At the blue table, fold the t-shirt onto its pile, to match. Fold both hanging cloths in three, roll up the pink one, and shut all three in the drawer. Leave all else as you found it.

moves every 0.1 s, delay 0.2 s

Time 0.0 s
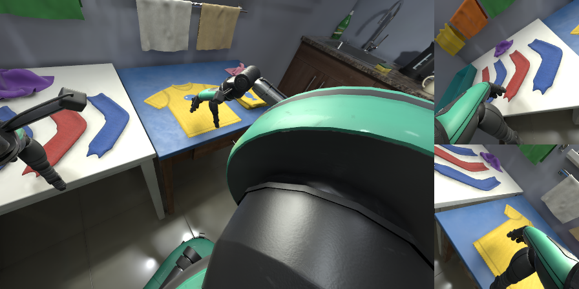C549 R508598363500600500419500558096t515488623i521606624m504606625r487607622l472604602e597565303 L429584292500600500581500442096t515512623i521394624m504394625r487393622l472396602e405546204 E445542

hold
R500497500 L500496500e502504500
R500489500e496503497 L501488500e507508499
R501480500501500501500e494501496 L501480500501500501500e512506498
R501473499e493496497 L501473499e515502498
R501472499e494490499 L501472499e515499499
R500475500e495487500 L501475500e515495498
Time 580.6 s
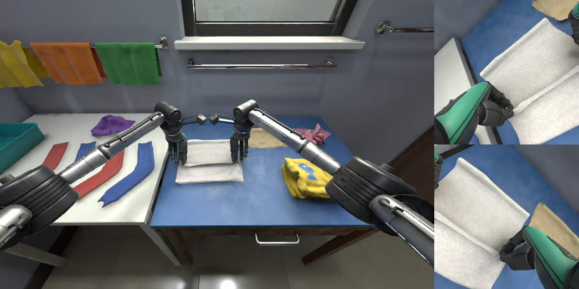C543 R520622358503587452495548587000t516542625i522550626m508552626r488547622l472548610e571568289 L467622354503587451505451413000t517459625i522446627m504453623r487453622l472451609e419569285 E500533

R500503503497501500500 L500504504497500500500
hold
L500500500500500500500
L500499499
hold
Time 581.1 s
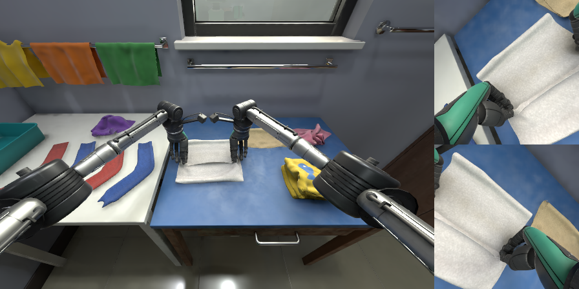C543 R520623359502584446496554584000t516542625i522550626m508552627r488547622l472548610e564566291 L467623356503584446505446416000t517459625i522446627m504453623r487453622l472451609e425567288 E500533

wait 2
R500499501i497479490 L500499501501500500500
R500499501502500500500t503531484i497483492m497489494r500502500l499503500 L500498502502500500500t502468484i498520491m500504498r500497500l500497501
R500498502503500500500t501511494i499497498m496499497r499510501l498512501 L500498502503500500500t500488493i499506496m500494500r500494499l499492501
R500498502503500500500t500491500i500510500m497510500r500514501l500516500 L500498502503500500500t499507499i500492499m500485502r499485500l500485501
R500498503503500500500t500486500i499514501m498512500r500514500l500512500 L500498503503500500500t499513500i501487500m500484502r500488500l500484500e495497500
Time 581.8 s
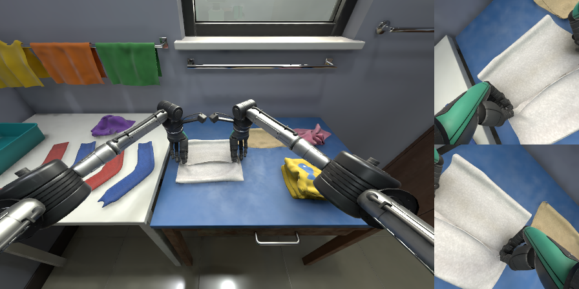C543 R520623360502585448495552585000t515542625i522550626m507552627r488548622l472550610e565566291 L467623357503585447505447415000t516459625i521446627m504453623r487452622l472449609e425567288 E500533

R500498502503500500500t501485501i499516500m499512500r501510499l501505499 L500498503503500500500t498516501i500490499m500485502r501492500l501490499
R500499502503500500500t500492500i499508499m499505499r500505499l501504499 L500498502503500500500t499509501i500495500m500494501r501494500
R500498502503500500500t500498500i500501499 L500498502503500500500t500502500i500500499m500499500
Rm500499500 L500499501i500501500
Lt500499500
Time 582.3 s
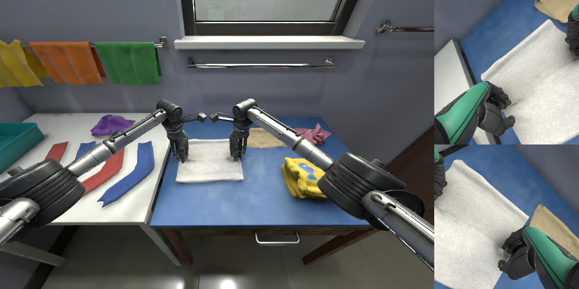C543 R520622361502588452495548588023t515528624i521566625m504565625r488565622l472565609e567566291 L467622358503588452505452412023t515472624i521434625m504434626r488437622l472433609e423566287 E500533

hold
hold
R500499500
hold
hold
R500498500
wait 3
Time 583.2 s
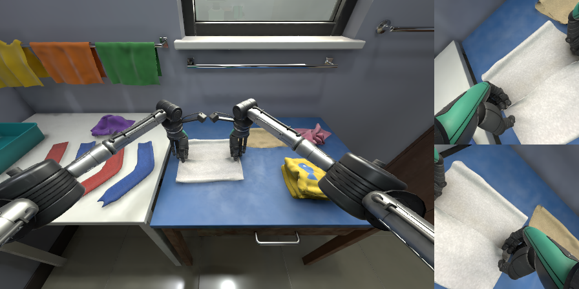C543 R520622361502588453496547588021t515529624i521565625m504565625r487565622l473567609e567566291 L467622358503588453505453412021t515471624i521435625m504435625r488435622l472433609e422567287 E500533

R500499503506500500500 L500499503505500500500
R500499506511500501500 L500499506510500501500
R500499507512500501500 L500498507513500501500
R500498508511500501500e513501496 L501498507512500501500
R500498508510500500500 L500498508510500500500
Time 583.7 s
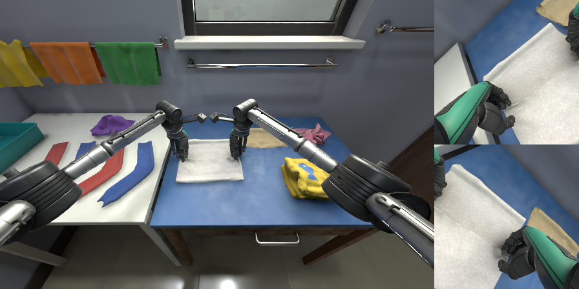C543 R520622362502591458495543590021t515529624i521565625m504565625r487565622l473567609e570567290 L467622359503590457505456410021t515471624i521435625m504435625r488435622l472433609e420567286 E500533

R500497508509500501500 L501498508508501500500
R500497507507500501500 L500497508507500500500
R500496507506500500500 L500496507507500500500
R500493508505500500500 L499493507506500500500
R499491508505500500500 L499491507505500500500
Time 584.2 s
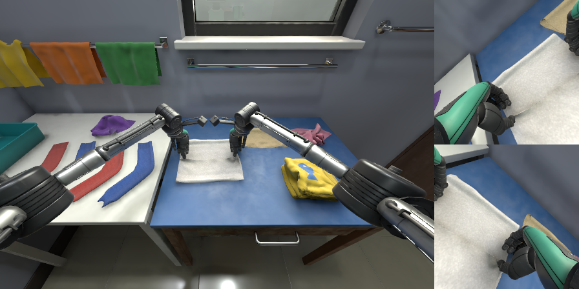C543 R520621367501597475495525597021t515529624i521565625m504565625r487565622l473567609e574568288 L467621365501597474505474403021t515471624i521435625m504435625r488435622l472433609e417568284 E500533

R499489508504500500500 L500489508
R499490506503500500500 L500490507502500501500
R500493504 L500493504
L500497501501500500500
R500499500
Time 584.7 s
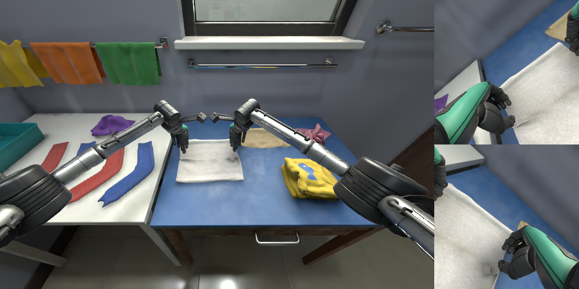C543 R520617372501598483495517598021t515529624i521565625m504565625r487565622l473567609e574567289 L467617369501598482505482402021t515471624i521435625m504435625r488435622l472433609e417567285 E500533

hold
hold
R499501504501500500500t500495500i500505500m500505500r500505500l500506500 L499501504501501500500t500505500i500495500m500495500r500495500l500494500
R498502509502499500500 L499502509502501500500
R497502513504499500500l500504500 L498502514504502500500l500496500
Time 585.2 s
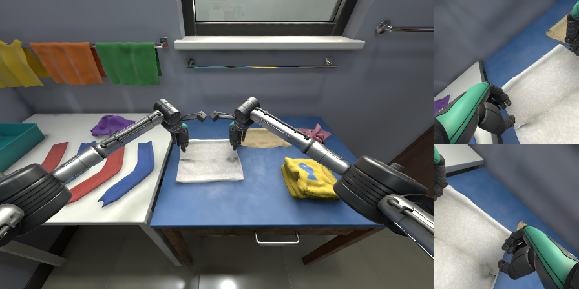C543 R520616372501599483495517598021t515529624i521565625m504565625r487565622l473567609e574567289 L467616369501598483505482402021t515471624i521435625m504435625r488435622l472433609e417567285 E500533

R497502516505499501500 L497502516505502500500
R497503518505499501500 L497503517505502500500r500499500
R497503518505498500500 L497503518505502500500
R497504518505498500500 L497503519505502500500
R497504518505499500500 L496503520505502500500
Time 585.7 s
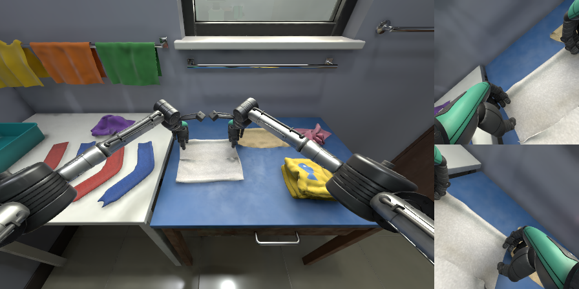C543 R519617378501599488493512599031t515524624i521570625m504570625r487570622l473572609e570566290 L466617375501599488503488401031t515476624i521430625m504430625r488430622l472428609e419567286 E500533

R497503518505499501500 L498503518505503500500
R497503517505499501500 L497503517505502500500
R498503515505499500500 L498502514505502500500
R498502512504499500500 L498501512504502500500
L499501507
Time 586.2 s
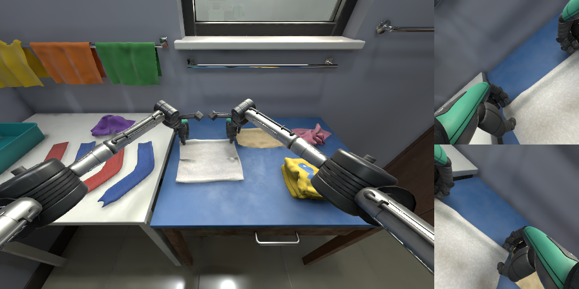C543 R517619388500600496490504599031t515524624i521570625m504570625r487570622l473572609e562565292 L464619385500600495498495400031t515476624i521430625m504430625r488429622l472428609e424567288 E500533

L499500502501500500500
hold
R500500500
hold
L500500500
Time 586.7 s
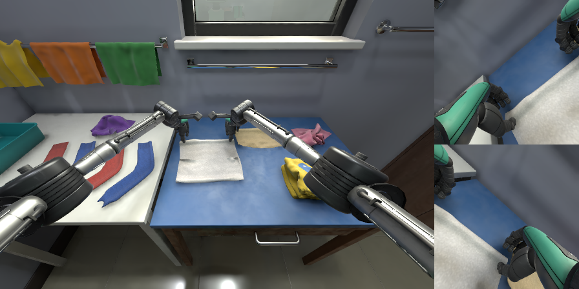C543 R517620392500600500489500599031t515524624i521570625m504570625r487570622l473572609e559564293 L464620389500600500497500400031t515476624i521430625m504430625r488429622l472428609e425566288 E500533

hold
R500501500 L501501500
R500504500501500500500 L500504500
R500507499 L500507500501500500500
R500508499 L499508499
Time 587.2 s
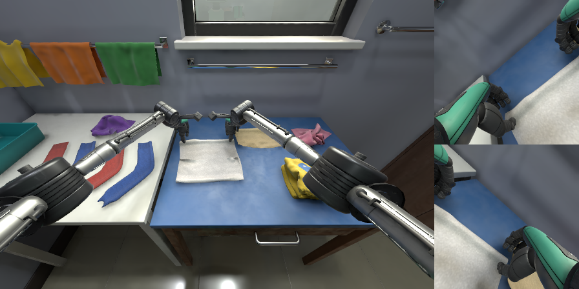C543 R517620392500600500489500599031t515524624i521570625m504570625r487570622l473572609e559564293 L464620389500600500497500400031t515476624i521430625m504430625r488429622l472428609e426567288 E500533

R500507500 L499507499
R500506500 L499506500
R501506500 L500506500
R500505499 L501505500
R500505500 L500505500
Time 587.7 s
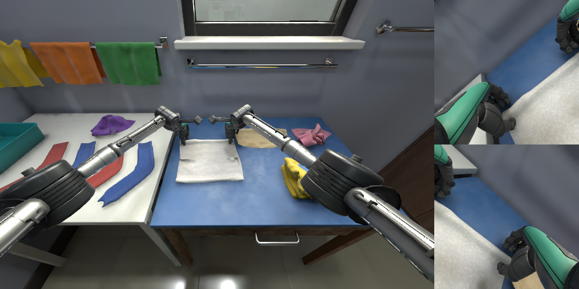C543 R517624392500600501489499599031t515524624i521570625m504570625r487570622l473572609e558565292 L464624389500600501497501400031t515476624i521430625m504430625r488429622l472428609e426568288 E500533

R500505500 L500504500
L500504500
R500506500 L500503500
hold
hold
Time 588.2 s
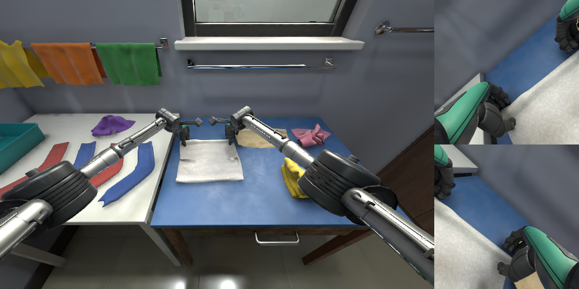C543 R517625393500600501489499599031t515524624i521570625m504570625r487570622l473572609e557565293 L464626390500600501497501400031t515476624i521430625m504430625r488429622l472428609e427569288 E500533

hold
Rt501504500i500496500m500495500r500495500l500495500 Lt500496500i500505500m500505500r500505500l500505500
hold
Ri500496500m500495500r500495500l500495500 Li500505500m500505500r500505500l500505500
Rt501504500i500496500m500495500r500495500l500495500 Lt500496500i500505500m500505500r500505500l500505500
Rt501504500i500496500m500495500r500495500 Li500505500m500505500r500505500l500505500
Rt501502500i500496500m500495500r500495500l500496500 Lt500496500i500505500m500506500r500505500l500505500
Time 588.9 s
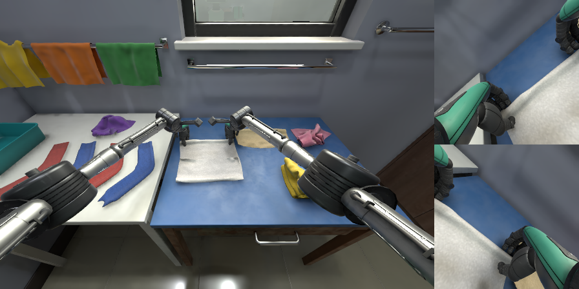C543 R516625393500600501489499599025t514525624i521565625m504564625r487565622l473567609e556565293 L464626390500600501497501400022t515473624i521435625m504435625r488435622l472433609e427569289 E500533

Rt501500500i500496500m500495500r500495500l500496500 Lt500496500i500505500m500506500r500505500l500505500
Ri500495500m500495500r500495500l500496500 Lt500495500i500505500m500506500r500505500l500505500
Ri500495500m500495500r500495500l500496500 Lt501495500i500506500m500506500r500505500l500505500
Ri500495500m500495500r500495500l500496500 Lt501494500i500506500m500506500r500506500l500505500
Ri500495500m500495500r500495500l500496500 Lt501494500i500506500m500506500r500506500l501505500
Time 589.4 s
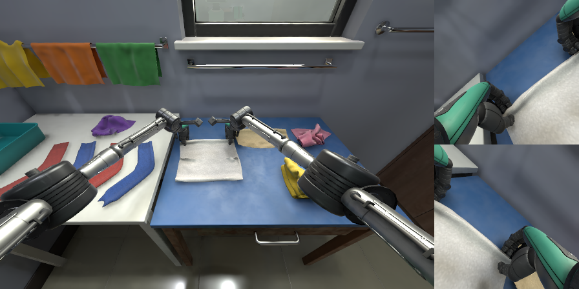C543 R516625393500600501489499599018t514525624i521558625m504556626r487557622l473560609e556565293 L464626390500600501497501400010t514469625i521443626m504444626r488443622l472441609e427569288 E500533

Ri500495500m500495500r500495500l500496500 Lt500494500i500506499m500506500r500506500l501505500
Ri500495500m500495500r500494500l500495500 Lt500494499i500506498r500506500l500505500
Ri500494499m500496500l500495500 Lt500495499i500503499m500502499l500504500
Rt501504500i500497499m500499500l500495500 Lt502483494i499509496m501505497
Rt502519496i499492497m500496498 Lt504470487i497516493m501508495
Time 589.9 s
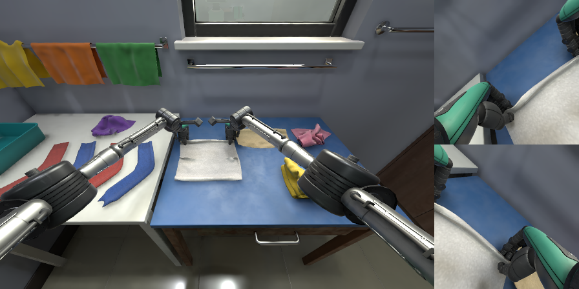C543 R516625393500600501489499599010t514525624i521551626m504548626r487548622l472553609e556565293 L464626390500600501497501400000t515465625i522450626m504452626r488452622l472449609e427569288 E500533

Rt504533490i498487494m501493496 Lt505461479i497522489m501511493
R501505500t505539483i498482491m501490494 Lt505462480i495521490
Lm501511494
Rt504535483i495482490m500489494 Li496521489
Ri497480489
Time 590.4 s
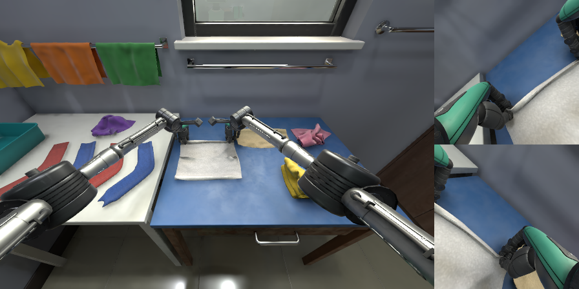C543 R516625393500600501489499599000t515535623i522547624m505547625r487547622l472549609e557565292 L464626390500600501497501400000t515461624i522451625m505452625r488454622l473451609e427569288 E500533

Lt506463480i497522489m502511494
hold
hold
Lt506463480
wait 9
R502501500 L499499500
R502497499 L499495500
R501494499 L499492499499500500500e495494501
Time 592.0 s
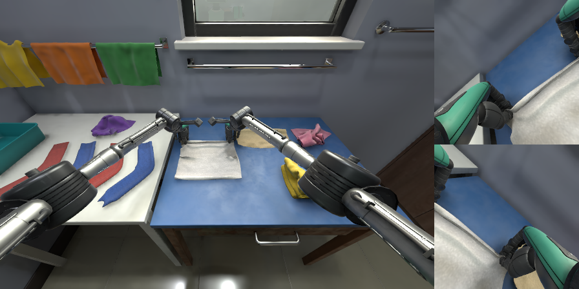C543 R516625393500600501489499599000t515535623i521547625m505547625r487547622l472549609e557565292 L464626390500600501497501400000t514461624i521450626m504453625r488454622l473451609e427569288 E500533

R501490497 L499489497
R501487496 L499488496
R501487495499500500500 L500488495
R501488494499500500500 L500488494
R501488493501500500500e516499499 L501488492501500500500
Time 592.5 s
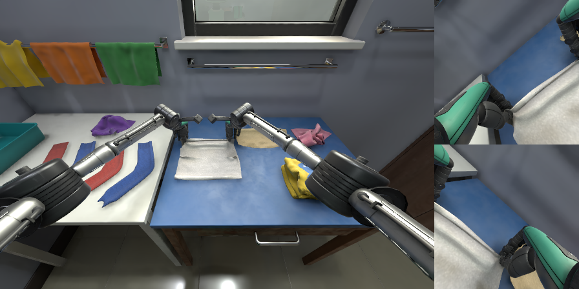C543 R516621391500600501489499599000t515536623i521547625m505547625r487547622l472549609e560566292 L464621388500600500497500400000t514461624i521450626m504453625r488454622l473451609e424567288 E500533

R501487489502500500500 L501487488502500500500
R502486486502500500500 L501487485502500500500
R502485483503500500500 L502486483502500500500
R502487483503500500500 L502487484503500500500
R501492489 L501491489
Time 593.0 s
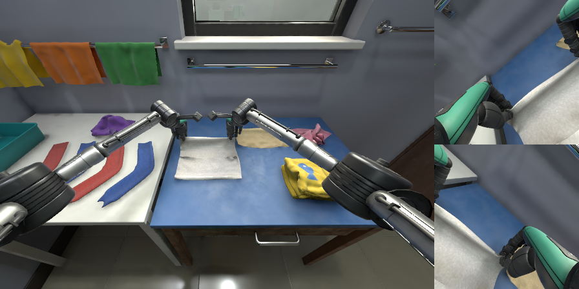C543 R517615386500600503490497599000t515536623i521547625m505547625r487547622l472549609e569566291 L464615383500600503497503400000t514461624i521450626m504453625r488454622l473451609e418567285 E500533

hold
hold
R500500500
hold
hold
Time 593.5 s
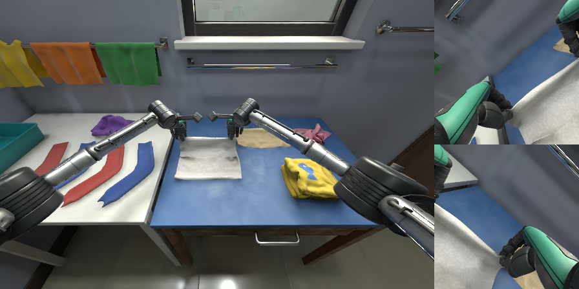C543 R517612382500600505490495599000t515536623i521547625m505547625r487547622l472549609e574567289 L465612379500600505497505400000t514461624i521450626m504453625r488454622l473451609e414567283 E500533

hold
R501495492502500501500 L501496492502500500500
R502491484503501501500 L502492485503500500500
R503490479504501501500 L503490481504500500500
R503491479504501500500 L503491481504500500500
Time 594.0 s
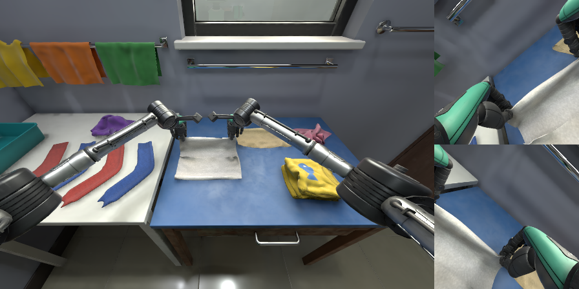C543 R517611380499600507490493599000t515536623i521547625m505547625r487547622l472549609e576567288 L465611377500600507497507400000t514461624i521450626m504453625r488454622l473451609e413567282 E500533

R503494480504500500500 L503494481504500499500
R502495481504500500500 L502495482504500500500e486499490
R502496482504500500500 L502497483504500500500
R502498482504501501500e515502491 L502497483504500500500
R501500482504500501500 L502500482504500499500
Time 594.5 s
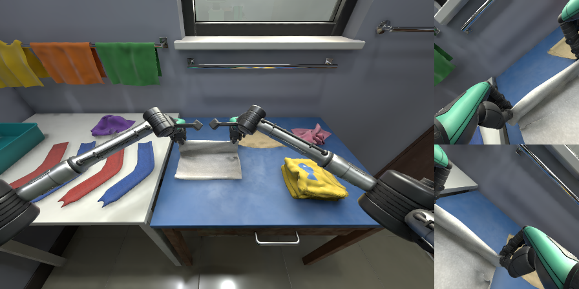C543 R519607370499599515491485598000t515535623i521547625m505546625r487547622l472549609e585570283 L466607369500599514497514401000t514461624i521450626m504453625r488454622l473451609e406569277 E500533

R501501482505500500500 L501502483505500500500
R501503482505500500500m500490494 L501503483505501500500
R502504482505500500500 L501505483505501500500
R502506483505500500500t505534483 L501506483505500499500
R501508483505500500500 L501508483505500499500
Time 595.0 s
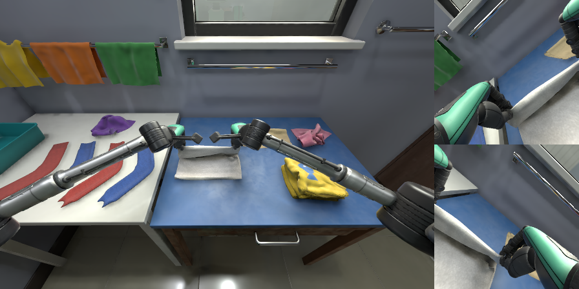C543 R519607363498597522491478597000t515536623i521547625m505546625r487547622l472549609e592572278 L467607361501598522497522402000t514461624i521450626m504453625r488454622l473451609e400570271 E500533

R501509483506500501500 L501509484506500500500
R501511483506500501500 L501510484506500500500
R501513484506500500500 L501512484506500500500
R501514484506500500500 L500514484506500500500
R501515484506500501500e507506488 L500516484506500500500
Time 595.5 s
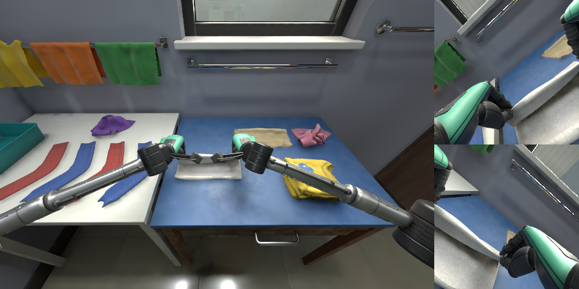C543 R520611354497595532492468594000t514536623i521547625m503546625r487547622l472549609e597576271 L468611353501595531497532405000t514461624i521450626m504453625r488454622l473451609e396573265 E500533

R500516485506500501500 L500516485506500500500
R500511491 L500510490
L500504496
L500500500
hold
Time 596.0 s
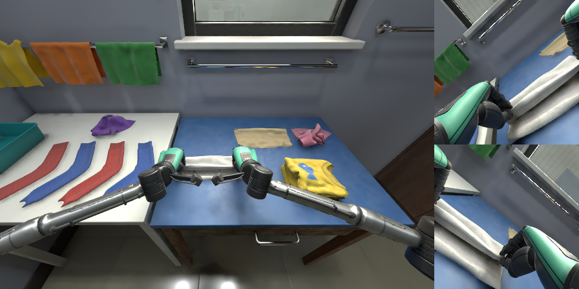C543 R520618348496591541492459591000t514536623i521547625m503546625r487547622l472549609e600580266 L468618346501591541497541409000t514461624i521450626m504453625r488454622l473451609e394576258 E500533

hold
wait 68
R501502497503500500500 L500502497503500499500
R501504493505500500500 L500504494505500499500
R501507490507500500500 L500506491507500500500e497502493
R501506490507500501500 L500506490508500500500
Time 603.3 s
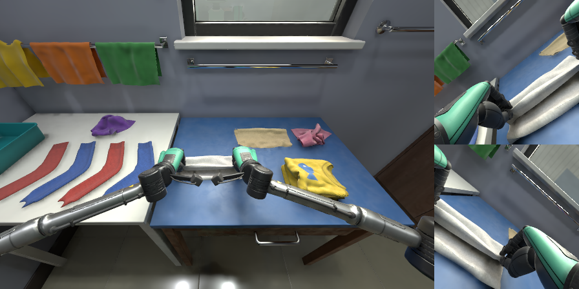C543 R520618347496591542492458590000t514536623i521547625m503546625r487547622l472549609e600580265 L468618346502591542497542409000t514461624i521450626m504453625r488454622l473451609e394577258 E500533

R501506491507500501500 L500506491507500500500
R500505492506500500500 L501506492506500499500
R500504495504500500500
L500501498
R500500500
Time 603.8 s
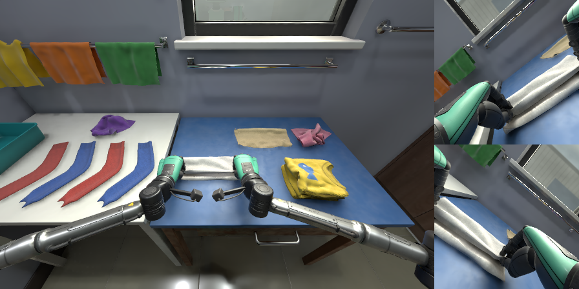C543 R520621343495585552492448585000t514536623i521547625m503546625r487547622l472549609e601583260 L468621342502586552497552415000t514461624i521450626m504453625r488454622l473451609e393579254 E500533

hold
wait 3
R500499499497500500500t505533484 L500499499497500501500
R500499498494500499500t504527488i498486493m502495496r500503500l500503501 L500499498494500501500t504471485i498517492m501506495r500496500l499497501
R500499498493500499500t502511496i499501499m501506499r500508500l499510501 L500499498493500500500t502490495i500500499m500494499r499489501l499491501
R500499498493500499500t501496501i500512501m500516501r499516500l500514500 L499499498493500500500t501507500i500489500m501488501r500487500l499486500
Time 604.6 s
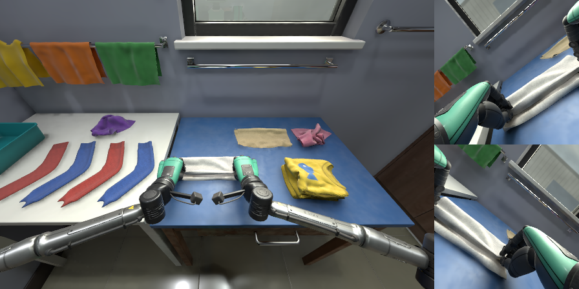C543 R520622342495585552492448585000t514536623i521547625m503546625r487547622l472549609e601583260 L468622342502586552497552414000t514461624i521450626m504453625r488454622l473451609e393579253 E500533

R500499498493500500500t501492501i500516500m500513500r500512500l500516500 L500499498493500500500t500511501i499486500m501485501r500487500l500483500
R500499498492500500500t501489502i500516500m500513501r501509500l501509499 L500499498492500500500t500514501i499486499m501487500r500491499l501491499
R500499498492500499500t500494501i500508500m500506500r501505500 L501499498492500500500t500507501i500494500m500493500l501496499
R500498498493500499500i500502500 L500499498493500501500t500502500i500499500m500498500
Lt500499500
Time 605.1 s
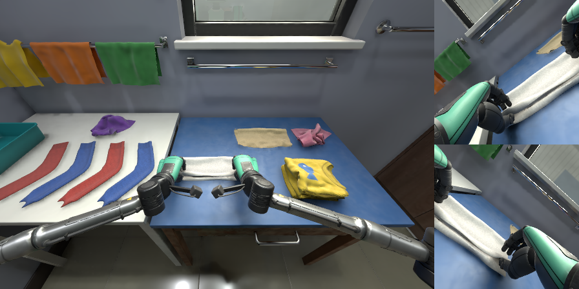C543 R520622341496591542492458590014t515532624i521561625m504561625r487561622l472566610e601582262 L468622340502591542497542409014t515468624i521438626m504439626r487439622l472434610e393577255 E500533

R500500499498500500500t500501500i500499500m500499500 L500499499498500500500i500501500
hold
hold
hold
R500499497494500499500 L500500497494500500500
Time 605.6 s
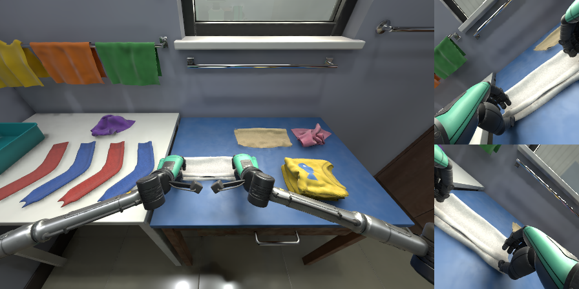C543 R520622340497594534492466594021t515529624i521565625m504565625r488565622l473567609e601581263 L468621339501594534497534406021t515471624i521435625m504435625r487435621l472433609e393576256 E500533

R500499494487500499500e498492510 L500500494487500501500
R499499493485500499500 L500499493485500501500
R499500492486500499500 L500500492486500501500
R500500491488500499500 L500500491488500500500
R500498491490500499500 L500499490489500500500
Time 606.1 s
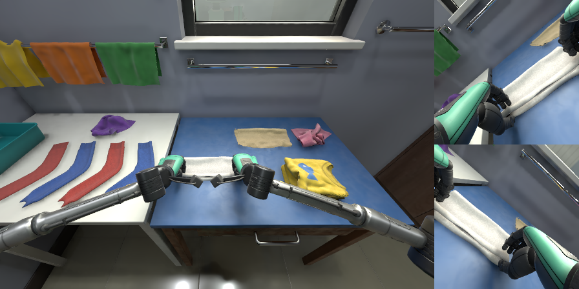C543 R520622338498598521491479597021t515529624i521565625m504564625r488565622l473567609e601579266 L468622337501598521497521402021t515471624i521435625m504435625r487435621l472433609e393575259 E500533

R500499489491500499500 L500499489491500500500
R499499487492500499500 L500499488493501501500
R500499488494500500500 L500499488495500501500
R500498491496500500500 L500498491496500500500e498495501
R501497495 L500497495
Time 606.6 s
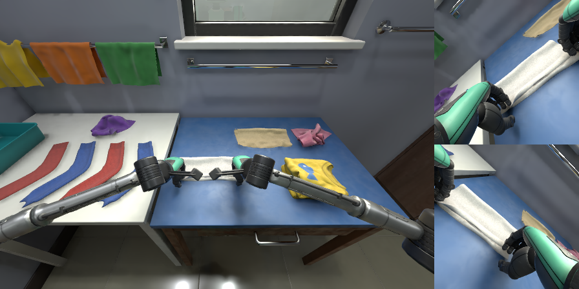C543 R520622332500600504491496600021t515529624i521565625m504564625r488565622l473567609e600578268 L468622331500600504497504400021t515471624i521435625m504435625r487435621l472433609e393573260 E500533

R500495498 L500495499
R500493500 L499493499
R501490501 L499489500
R501487501 L499487501
R501486501 L499486502
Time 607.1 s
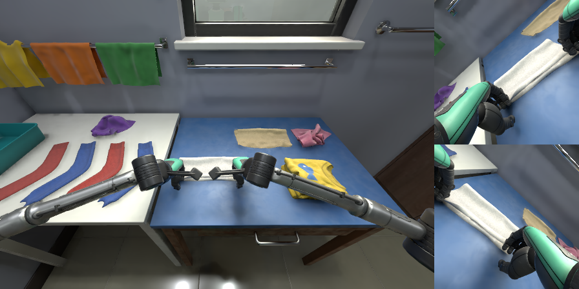C543 R520620330500600500492500600021t515529624i521565625m504564625r488565622l473567609e600577268 L468620329500600500497500400021t515471624i521435625m504435625r487435621l472433609e392572261 E500533

R501490501 L499490501
hold
R500499500
L500500500
hold
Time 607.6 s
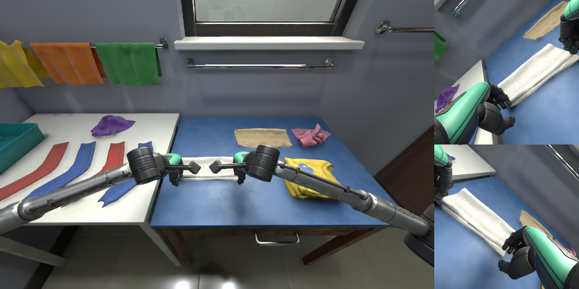C543 R520615330500600500491500600021t515529624i521565625m504564625r488565622l473567609e600576269 L467615329500600500497500400021t515471624i521435625m504435625r487435621l472433609e392570261 E500533

R504499503 L504500504497500500500
R512497509500500502500 L510500510491499500500
R519496514500500503500e514490495 L514500515487499499500
R520496515500500504500 L516500516486499499500
R518496513500500503500 L514500515487499499500
R516496512500499503500 L513499514488498499500
